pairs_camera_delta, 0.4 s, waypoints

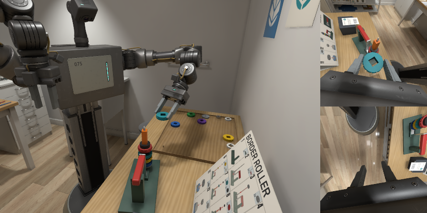R -365 -7 571, -1 92 40, 100 4 -6, 45. L 14 30 732, -52 83 -20, -71 -29 64, 57. Camera 1377, 1 -92 -40

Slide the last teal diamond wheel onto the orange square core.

R: position x=+0 y=+0 z=+0 | L: position x=-61 y=+14 z=-54 rotation rx=-0.7 ry=+3.2 rz=+1.5 grip=-10
